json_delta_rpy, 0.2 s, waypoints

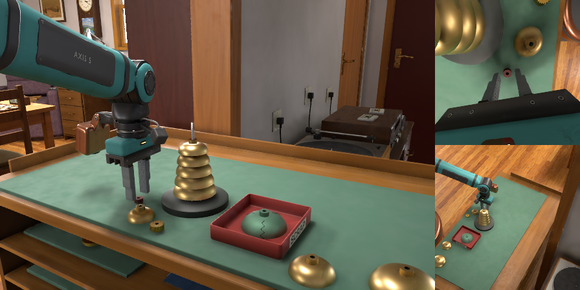R 685 143 36, 0 0 -100, -100 4 0, 32. Camera 137 -337 341, 85 45 -28, 47 -89 -1

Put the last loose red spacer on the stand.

{"arm": {"position": {"x": 0.4, "y": -0.6, "z": -11.1}, "rotation": {"roll": 0.1, "pitch": -0.1, "yaw": 0.0}}}
